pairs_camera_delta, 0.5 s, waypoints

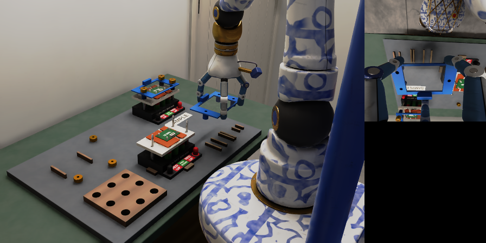R 109 -45 1083, -1 88 48, -91 19 -37, 103, tips 0 -57 147, 48 23 147, -59 34 147. Base. Camera 630, 2 -88 -48

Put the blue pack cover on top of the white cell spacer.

position x=-109 y=+22 z=-65 rotation rx=+0.1 ry=+2.1 rz=+1.4 grip=-15 thumb thumb_x=+0 thumb_y=+8 thumb_z=+0 index index_x=-13 index_y=-1 index_z=+0 middle middle_x=+16 middle_y=-10 middle_z=+2 | base forward=+0 left=+0 turn_left=+0.0
